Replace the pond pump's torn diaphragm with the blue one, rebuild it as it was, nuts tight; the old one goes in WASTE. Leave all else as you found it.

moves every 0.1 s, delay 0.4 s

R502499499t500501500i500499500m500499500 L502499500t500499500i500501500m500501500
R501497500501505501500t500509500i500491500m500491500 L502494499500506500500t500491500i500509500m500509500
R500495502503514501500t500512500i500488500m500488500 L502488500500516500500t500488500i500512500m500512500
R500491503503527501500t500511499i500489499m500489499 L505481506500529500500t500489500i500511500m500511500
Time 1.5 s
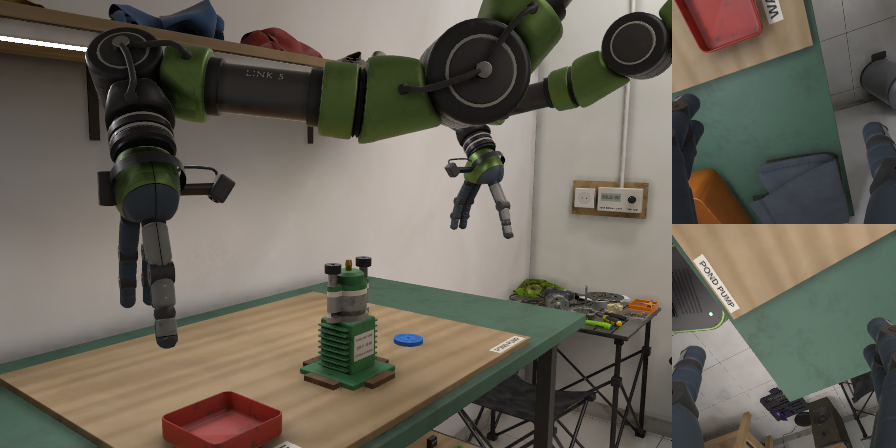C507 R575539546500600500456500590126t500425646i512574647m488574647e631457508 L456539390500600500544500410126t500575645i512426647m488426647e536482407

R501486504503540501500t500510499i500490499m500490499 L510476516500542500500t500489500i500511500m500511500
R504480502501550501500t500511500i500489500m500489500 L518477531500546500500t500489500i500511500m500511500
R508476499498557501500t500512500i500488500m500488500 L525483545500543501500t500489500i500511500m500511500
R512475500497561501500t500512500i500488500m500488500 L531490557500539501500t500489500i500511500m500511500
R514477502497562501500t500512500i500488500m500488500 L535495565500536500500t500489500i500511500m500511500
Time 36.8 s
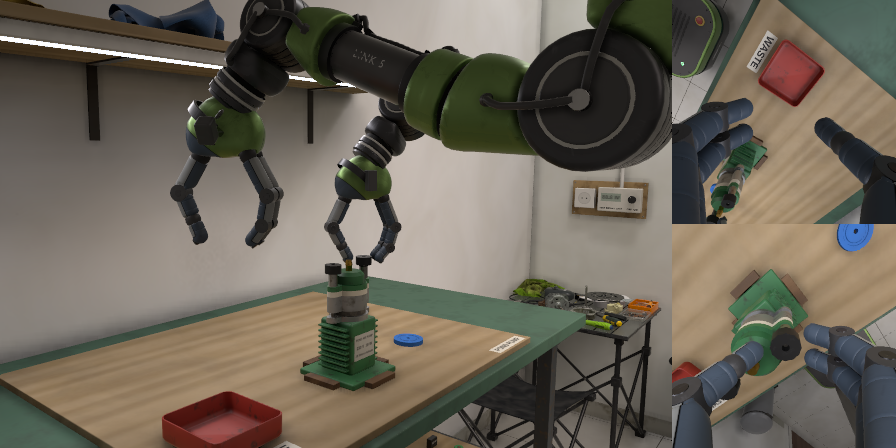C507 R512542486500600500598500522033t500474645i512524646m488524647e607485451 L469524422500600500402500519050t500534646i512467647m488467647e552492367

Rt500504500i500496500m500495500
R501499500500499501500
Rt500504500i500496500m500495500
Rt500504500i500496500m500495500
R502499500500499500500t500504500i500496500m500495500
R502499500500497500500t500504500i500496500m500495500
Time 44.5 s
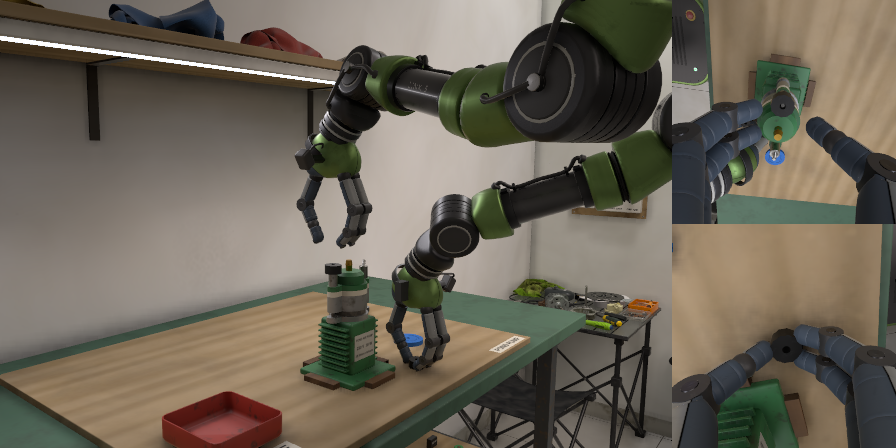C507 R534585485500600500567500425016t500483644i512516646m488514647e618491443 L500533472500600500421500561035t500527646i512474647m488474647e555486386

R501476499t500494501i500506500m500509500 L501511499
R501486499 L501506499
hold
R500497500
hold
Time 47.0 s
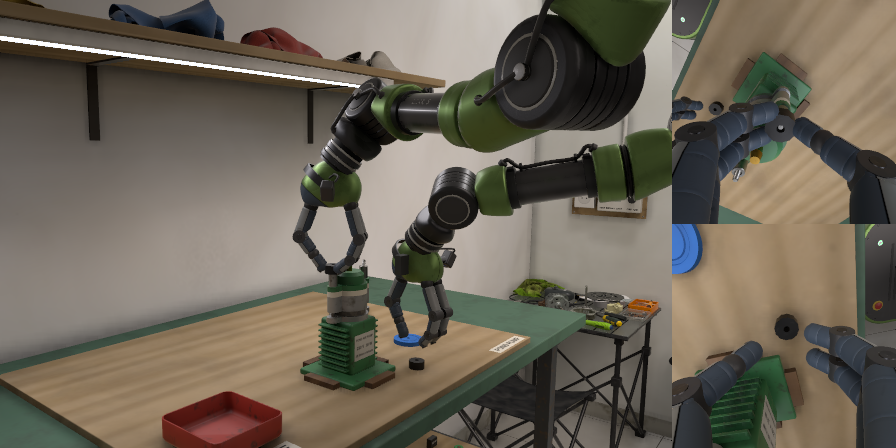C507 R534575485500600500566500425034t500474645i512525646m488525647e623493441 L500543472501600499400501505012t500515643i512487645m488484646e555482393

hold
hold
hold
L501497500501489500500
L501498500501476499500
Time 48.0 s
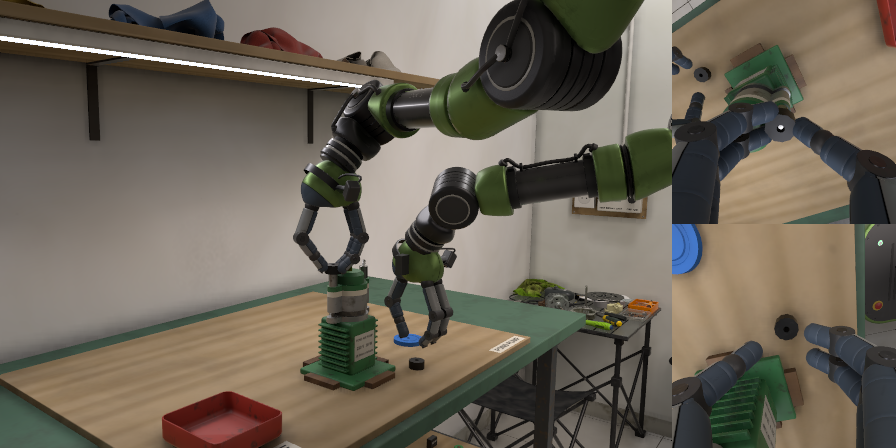C507 R534574485500600500566500425034t500474645i512525646m488525647e623493441 L500543472502600501408502460012t500515643i512487645m488484646e552477400

L502498499502422499500
L502498499501422499500
L502498499500422499500
L502498499500422499500
L502498500500422499500
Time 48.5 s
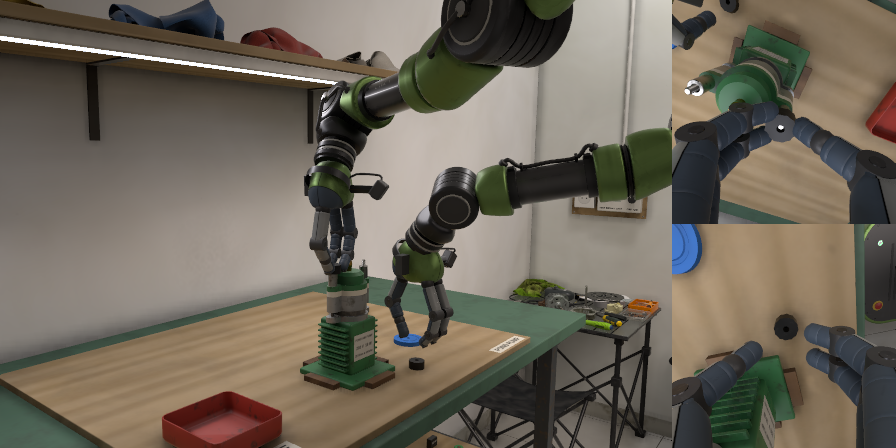C507 R534574485500600500566500425034t500474645i512525646m488525647e623493441 L500543472501600507477507403012t500515643i512487645m488484646e543463411

L502498500500422499500
L502498500500422499500
L501497499500422498500t500463475m500536478
L501497499500422496500
L500497499501422495500
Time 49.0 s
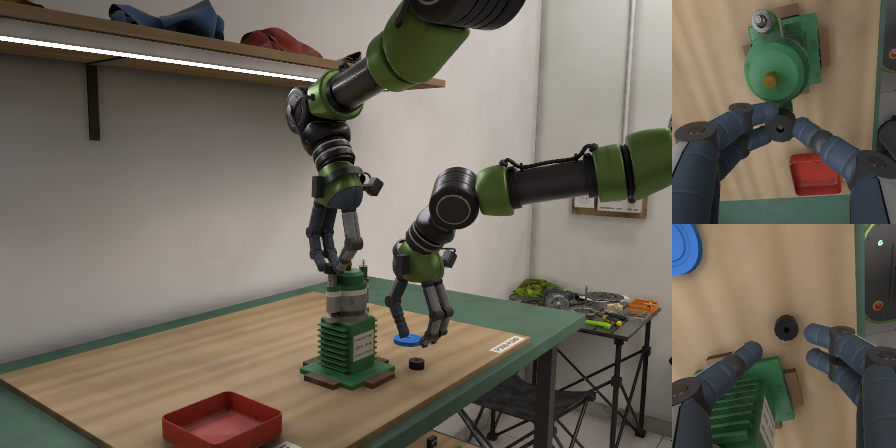C507 R534575486500600500566500425034t500474645i512525646m488525647e623493441 L501543472494600505570508429012t500514643i512487645m488484646e535456413

L500497498502422494500
L500497498503422495500
L500497498504421496500
L501497497503421497500
L501497497503423498500
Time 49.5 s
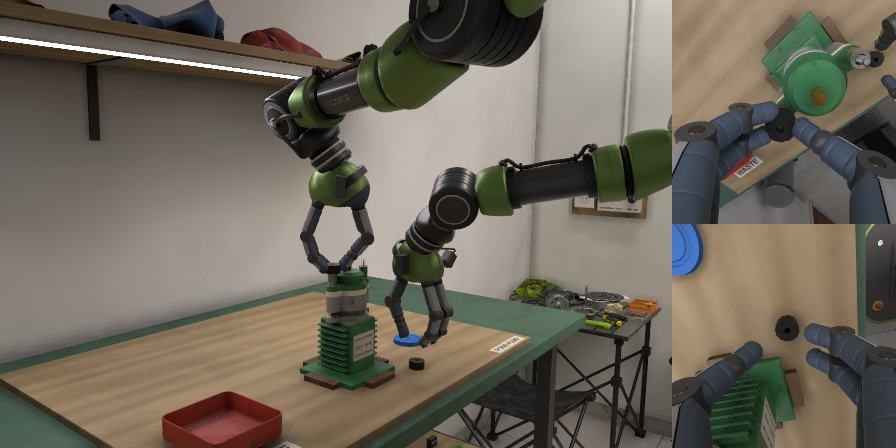C507 R534575486500600500566500425034t500474645i512525646m488525647e623493441 L501543473495600498597505522012t500515643i512487645m488484646e537469401

L502497498503433499500
L502497498503446500500
L502497498503465500500
hold
hold
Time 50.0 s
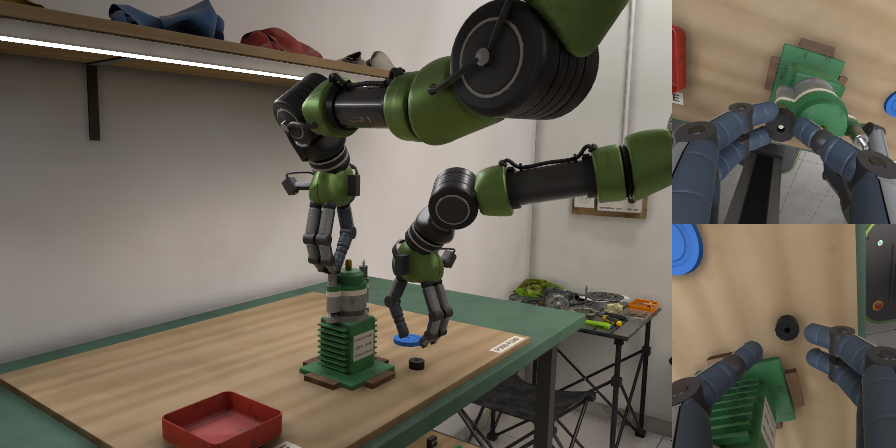C507 R534575486500600500566500425034t500474645i512525646m488525647e623493441 L500543473500600498535502594012t500515643i512487645m488484646e546483388

L502498499501497500500
hold
hold
L501499499500500500500
hold
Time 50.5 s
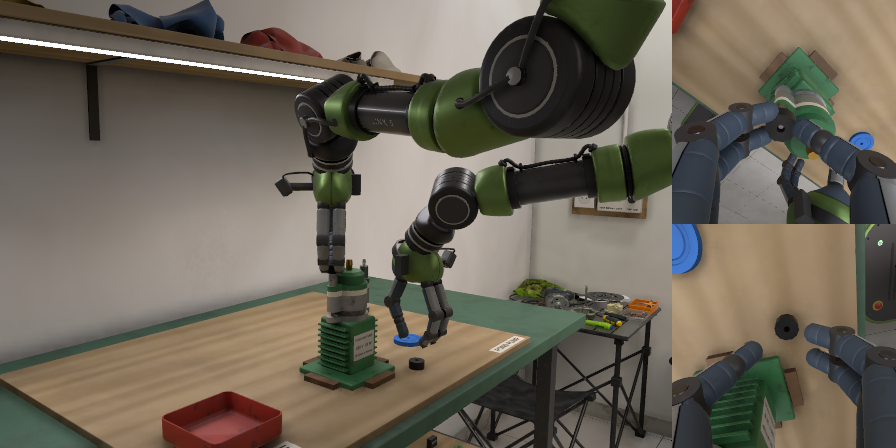C507 R534575485500600500567500425034t500474645i512525646m488525647e623493441 L500543473500600500505500600012t500515643i512487645m488484646e550485384

hold
hold
hold
L503498498t500474486i500521489m500526487
L504496498501502500500t500494498i500505498m500507498
L504494498501511500500t500501500i500499500m500499500
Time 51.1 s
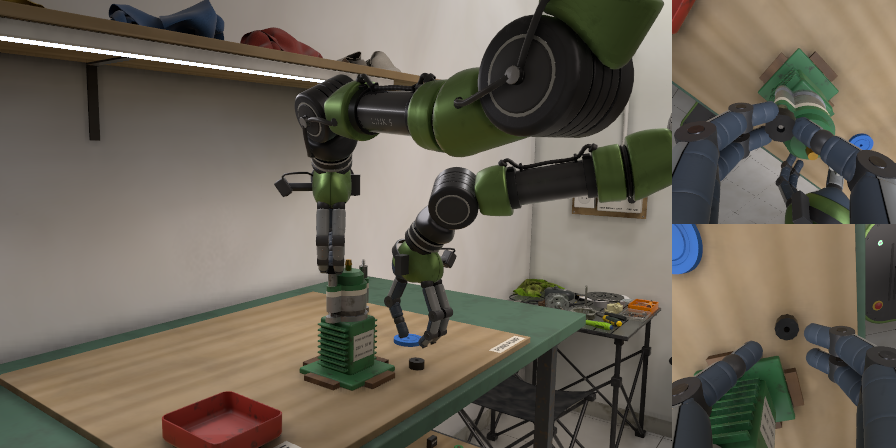C507 R534575485500600500566500425034t500474645i512525646m488525647e623493441 L500543473500600499504501600012t500515643i512487645m488484646e550485385

L504491498501524500500t500502500i500498500m500498500
L503488499501543500500t500502500i500497500m500497500
L503486499500559500500t500504500i500495500m500495500
L502489500500570500500t500506501i500493500m500494500
L501493500500576500500
L501496500500578500500t500503501
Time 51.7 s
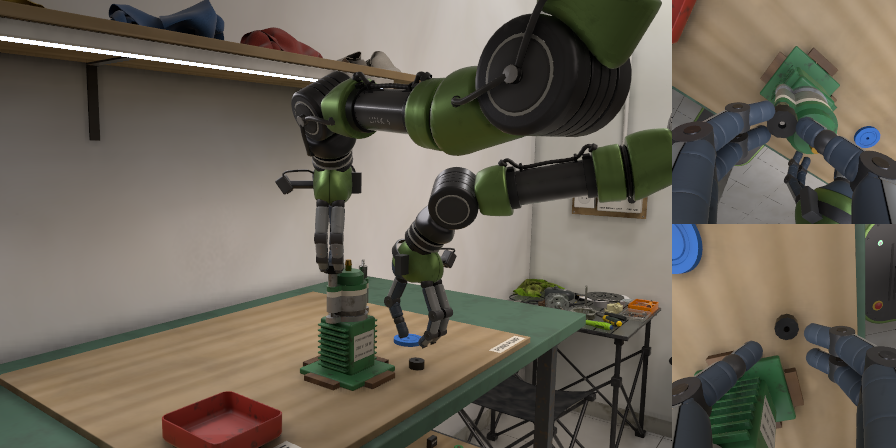C507 R534574485500600500566500425034t500474645i512525646m488525647e623493441 L501541473500600499523501597019t500519644i512483646m488482646e548484386

L502498499499578500500t500502501i500498501
L503499498499578501500
L504500498500578501500
L503501498500578501500
L503502498500578500500
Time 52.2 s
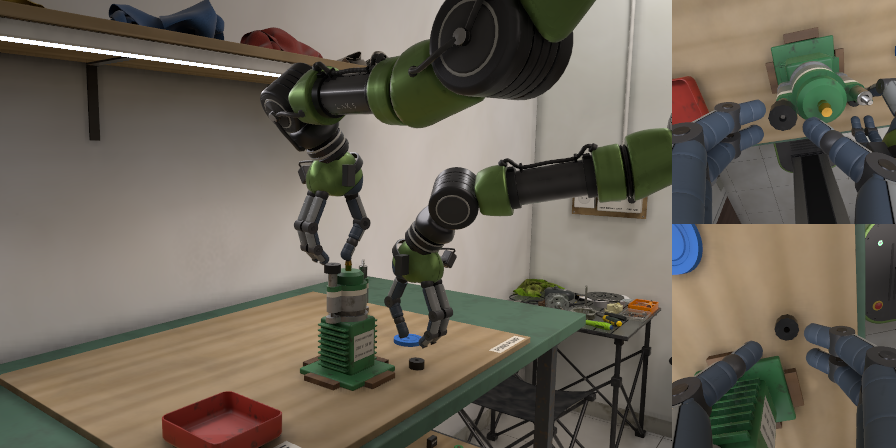C507 R534575486500600500566500425034t500474645i512525646m488525647e623493441 L500539473497600500593503537031t500525645i512477646m488476646e538473398

L503501497499576500500
L503500496499575499500
L503498496499575499500e509479521
L502497496499576499500
L502495496499577500500
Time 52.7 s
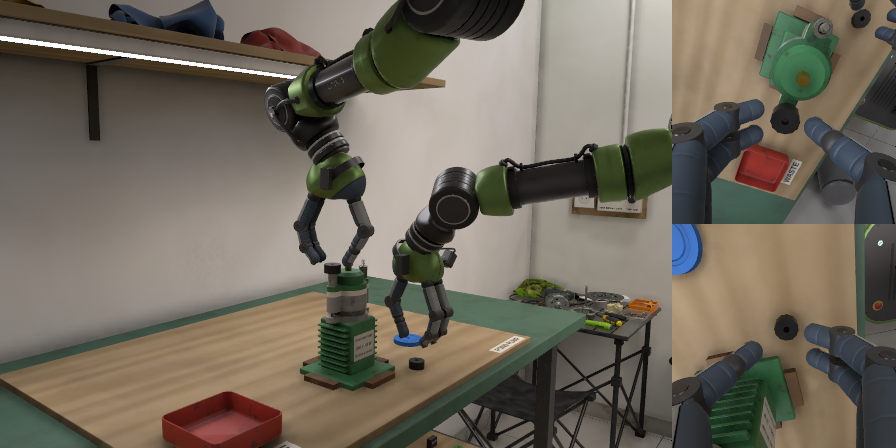C507 R534575485500600500566500425034t500474645i512525646m488525647e623493441 L500541473496600503580505441032t500525645i512476647m488476646e533454413

L501493495498577501500
L501492495498578501500
L500494496497578502500
L501496497497578502500
L500498498497578503500
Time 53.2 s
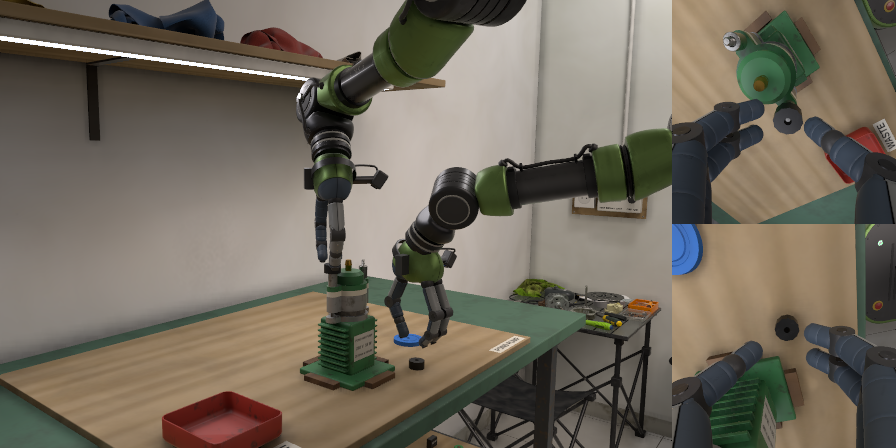C507 R534575486500600500566500425034t500474645i512525646m488525647e623493441 L500540473501600505494505400032t500525645i512476647m488476646e540458414

L501498498498578503500
L500499498499578503500
L500502498500578502500
L500506498500577502500
L499509499501569502500
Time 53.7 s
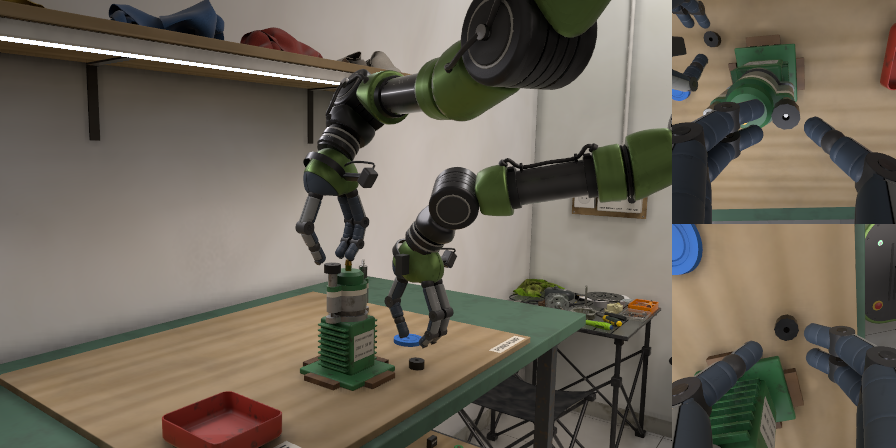C507 R534575486500600500566500425034t500474645i512525646m488525647e623493441 L500539473502600501412502453032t500525645i512476647m488476646e551475402

L499510500501557502500
L499507500502539502500
hold
hold
hold
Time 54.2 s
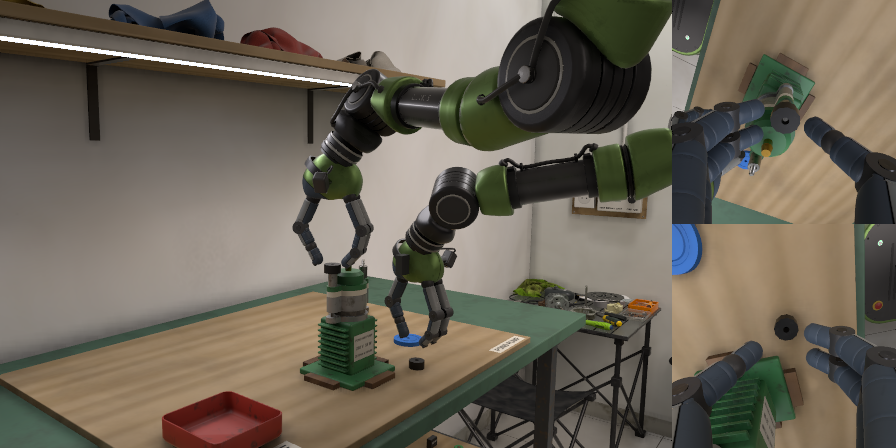C507 R534574485500600500566500425034t500474645i512525646m488525647e623493441 L500541473501600499411501545032t500525645i512476647m488476646e555485388

hold
hold
L501500499t500498500i500503500m500502500
L501500499500499499500t500495500i500505500m500510500
Li500505500
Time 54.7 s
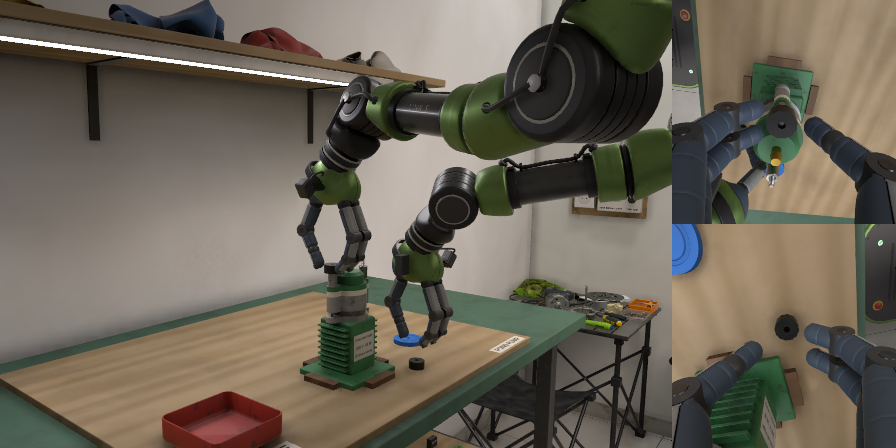C507 R534575485500600500566500425034t500474645i512525646m488525647e623493441 L500542473500600500421499561032t500525645i512476647m488476646e556486386

L501499500500497499500t500495500i500505500m500504500
L500499499500488500500t500495500i500505500m500503500
L500499499500476500500t500495500i500505500
L501499499499458500500t500491496i500508497m500508497
L501500499499442500500t500479489i500517492m500518492
L501499498499431500500t500472484i500522489m500522489
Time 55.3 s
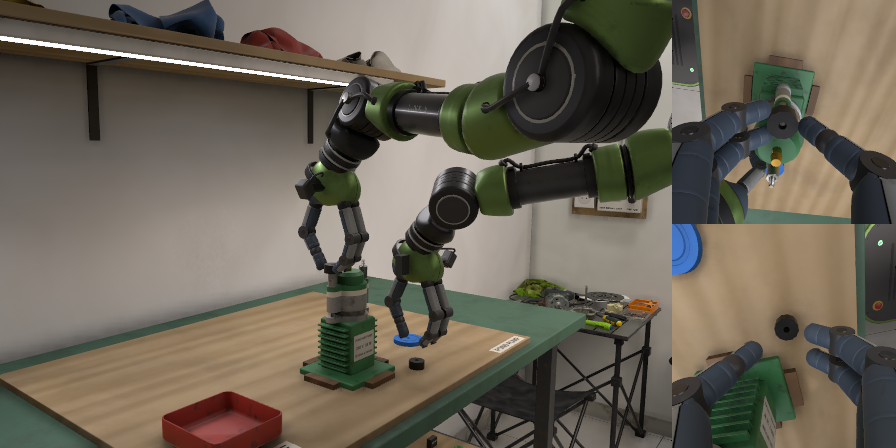C507 R534575485500600500566500425034t500474645i512525646m488525647e623493441 L500543473501600500419500558019t500519645i512482647m488483646e555486386

L500498498500425500500t500474486i500519491m500519491
L501498498500422499500t500471484i500522490m500522490
L501498497501421498500t500469482i500524488m500524488
L502498497501421498500t500469481i500525488m500525488
L502498497502422497500
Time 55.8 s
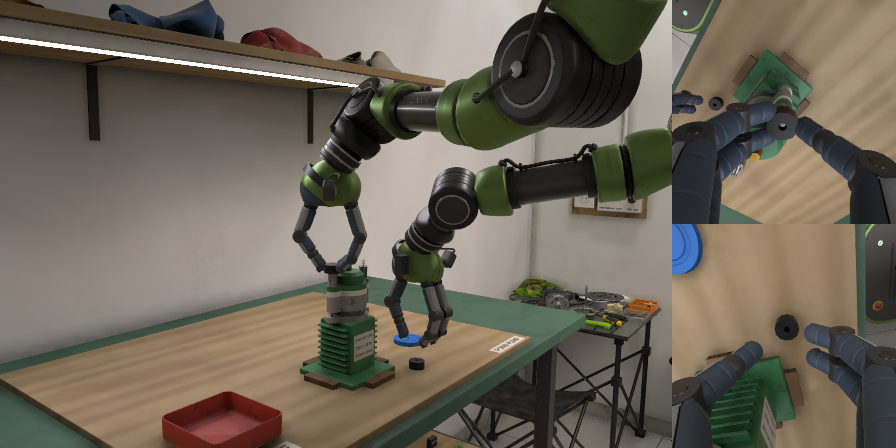C507 R534575486500600500566500425034t500474645i512525646m488525647e623493441 L500543472502600500400502492014t500517644i512485645m488486645e554481395

L503498498502422498500
L503498498502422498500t500468481i500526487m500526487
L503498499501421499500i500527486m500527486
L503498499500421499500
L504498500500421499500
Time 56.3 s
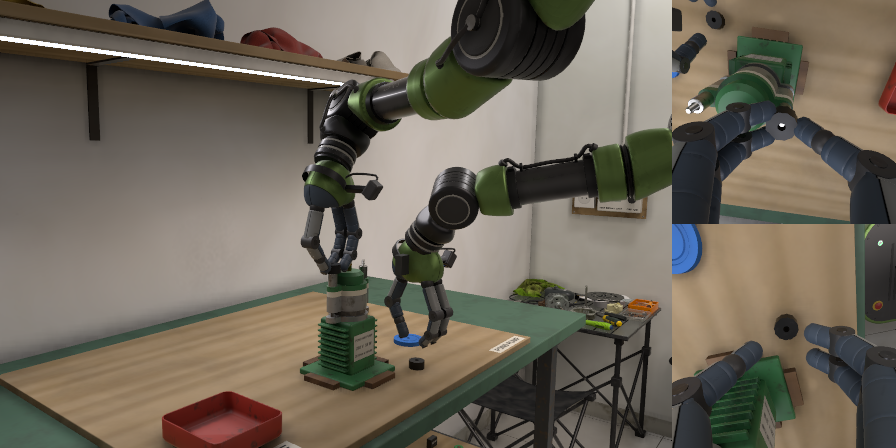C507 R534575485500600500567500425034t500474645i512525646m488525647e623493441 L500543472502600506455507411013t500516643i512485645m488486645e545467409

L503498500500421499500
L503498501500421499500
L503498501501421498500
L502498501501421497500
L502497501501421496500
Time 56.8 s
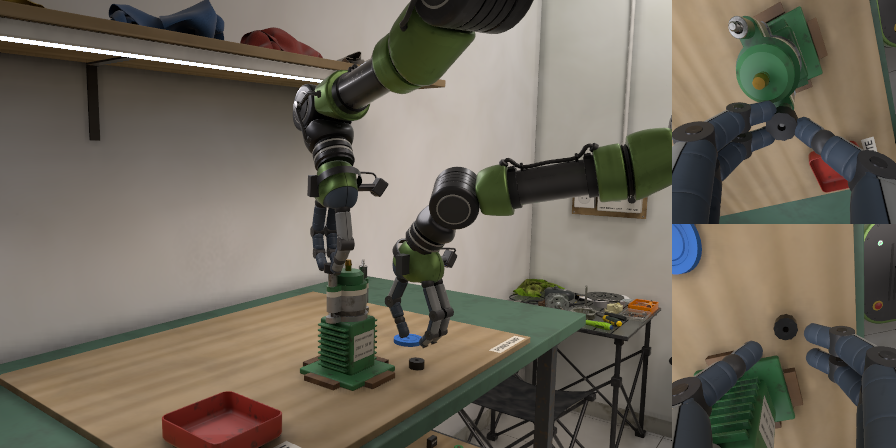C507 R534574485500600500566500425034t500474645i512525646m488525647e623493441 L500543472495600506552508415013t500516643i512485645m488486645e536456414

L501497501501421495500
L501497501502421494500
L500497501503421495500
L500497501504421496500
L500497500504422497500
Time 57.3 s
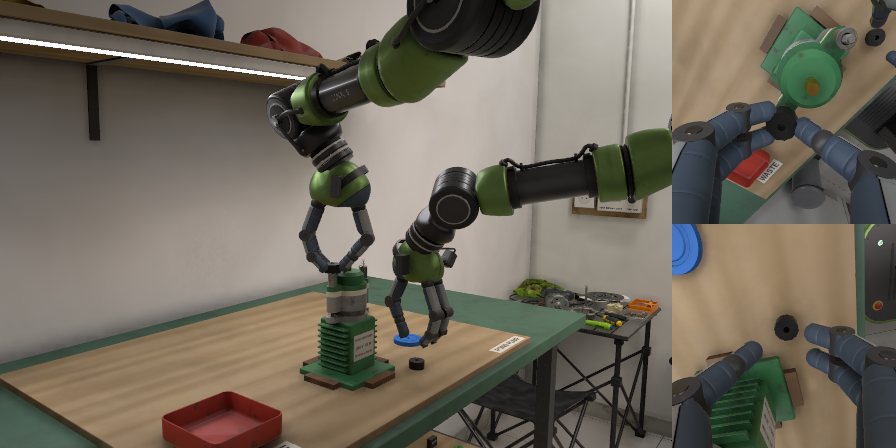C507 R534575486500600500566500425034t500474645i512525646m488525647e623493441 L501543472493600499600507501013t500516643i512485645m488486645e536466404

L500497500504423499500
L500497500504433499500
L500497500503446500500
L501497500503465500500
hold
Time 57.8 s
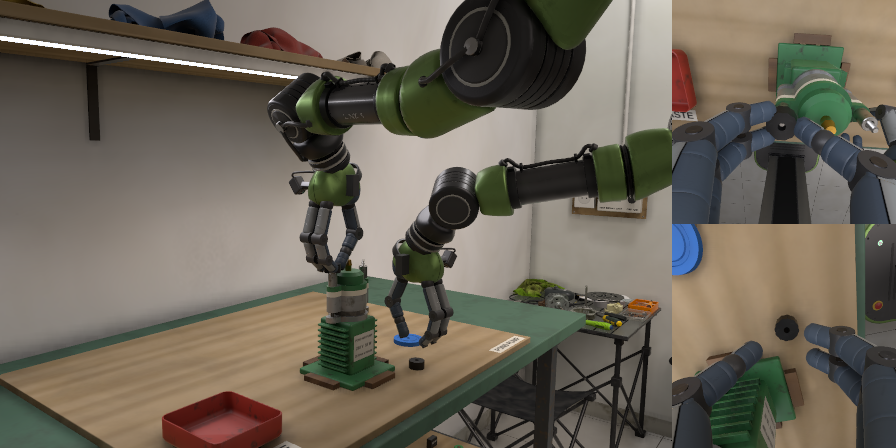C507 R534575486500600500566500425034t500474645i512525646m488525647e623493441 L500543473499600497552503586013t500516643i512485645m488486645e544480390

L501497500502491501500
hold
hold
hold
L501499499500500500500
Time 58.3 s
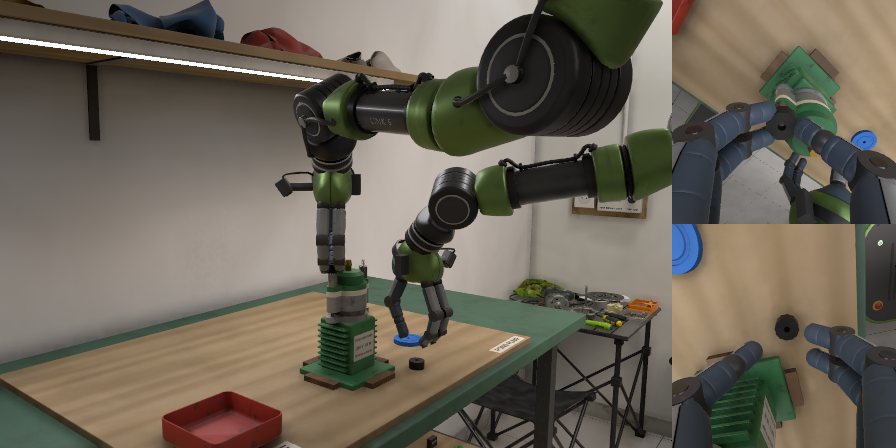C507 R534575485500600500567500425034t500474645i512525646m488525647e623493441 L500543473501600499506501600013t500516643i512485645m488486645e550485385

hold
hold
hold
L501498499t500472485i500523489m500524488
L501497499501501500500t500488495i500510496m500511496
L501494499501511500500t500501500i500499500m500499500
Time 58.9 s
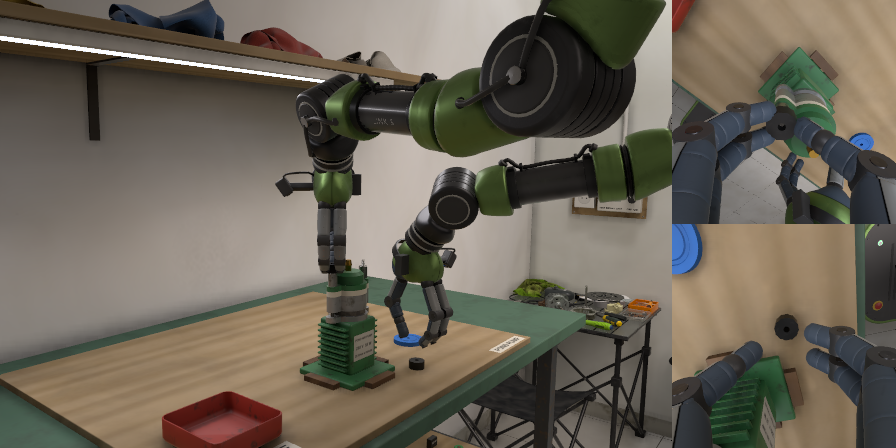C507 R534575485500600500566500425034t500474645i512525646m488525647e623493441 L500543473500600499504501600013t500516643i512485645m488486645e550485385

L501491499501524500500t500502500i500498500m500498500
L502487499501544500500t500502500i500498500m500497500
L502486499501559500500t500503500i500497500m500497500
L502489499500570500500t500505500i500494500m500493500
L502493500499575500500t500504501m500493501
L501496500499578501500t500504502
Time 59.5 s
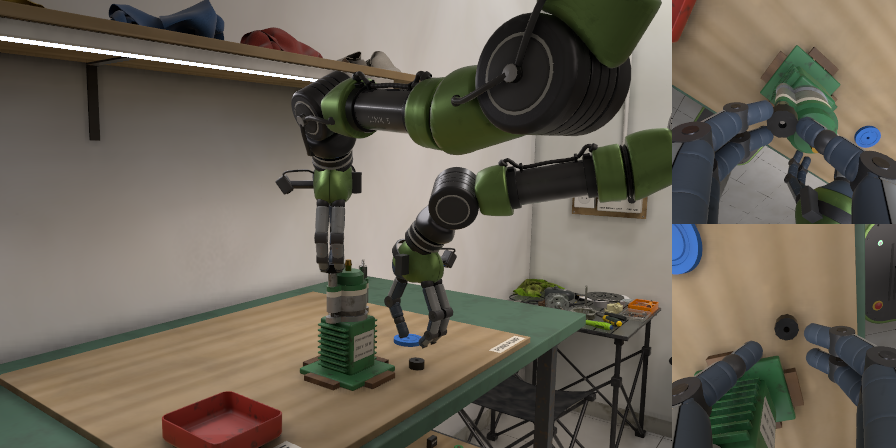C507 R534574485500600500566500425034t500474645i512525646m488525647e623493441 L500541473500600499523501597018t500519644i512482646m488484646e548484386

L502497499499578501500i500498501
L503499498500578502500
L503500498500578501500m500499500
L503502498500578501500
L503503498500578500500
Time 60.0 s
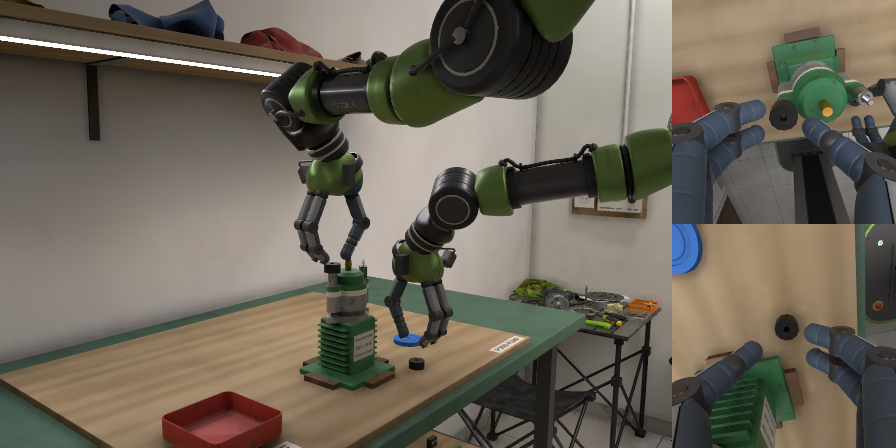C507 R534575485500600500566500425034t500474645i512525646m488525647e623493441 L500539473497600499593503537031t500525646i512477646m488477646e538472398

L503502497499578500500
L502500497499579499500
L502498496499579499500
L502497496499579500500
L502494496499578500500
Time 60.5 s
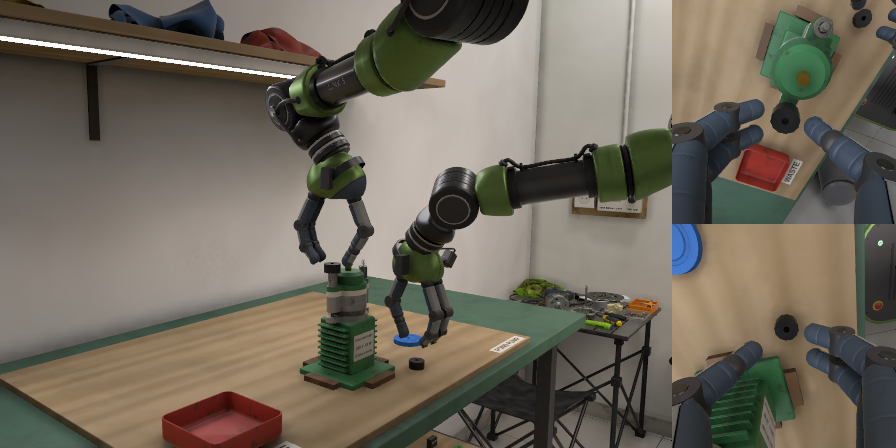C507 R534575485500600500566500425034t500474645i512525646m488525647e623493441 L500541473495600504580506441032t500525646i512476647m488476646e534456412

L501492496498578501500
L501492497497578501500
L500494497497578502500
L500497498497578503500
L500498498497578503500
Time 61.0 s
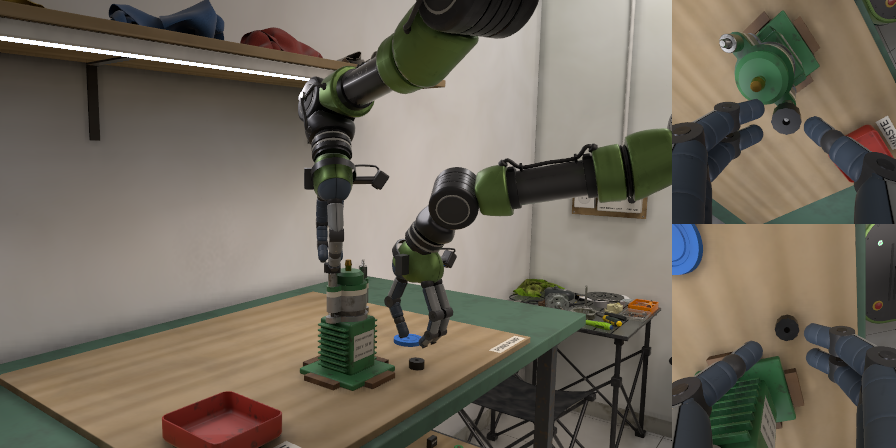C507 R534575485500600500566500425034t500474645i512525646m488525647e623493441 L500540473501600506490506401032t500525646i512476647m488476646e541460413

L501498498498578504500
L500499498499578503500
L500503498500578503500
L500507498500576502500
L499509499501567502500
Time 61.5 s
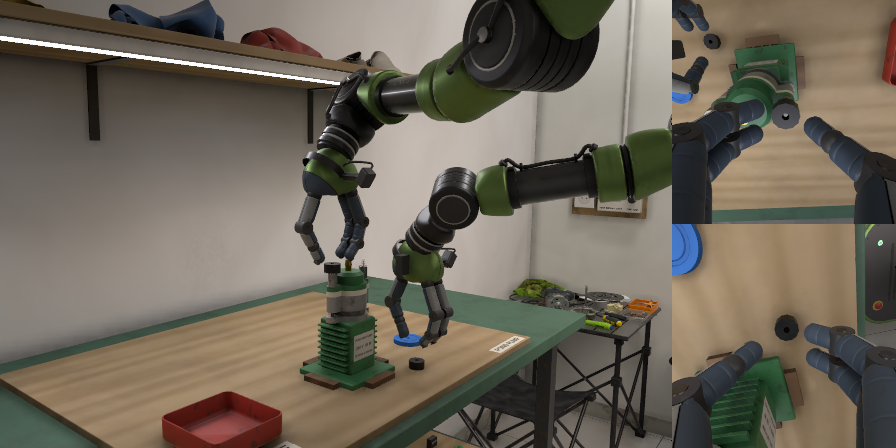C507 R534575486500600500566500425034t500474645i512525646m488525647e623493441 L500539473502600501410503456032t500525646i512476647m488476646e551476401

L499509500501554502500
L499506500501535502500
L500504499501519501500
L501501499
hold
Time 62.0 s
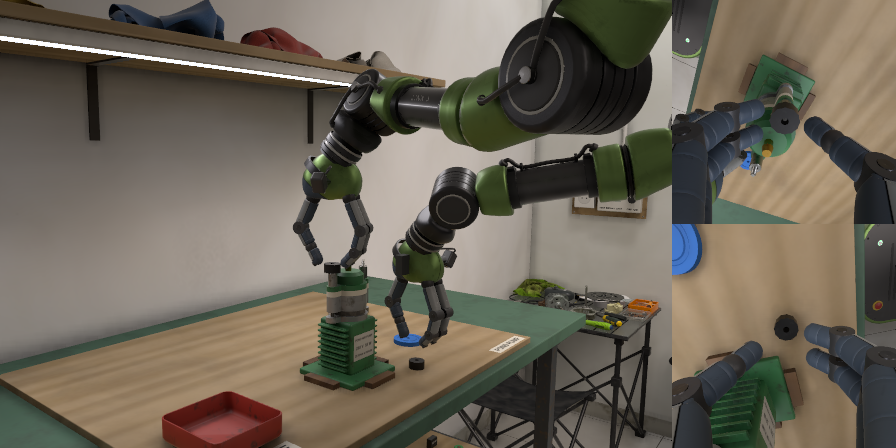C507 R534575485500600500566500425034t500474645i512525646m488525647e623493441 L500541473501600499412501547032t500525646i512476647m488476646e555485388

hold
hold
Lt500495500i500505500m500504500
L500500499500499500500t500494500i500506500m500510500
Lt500494500i500506500m500505500
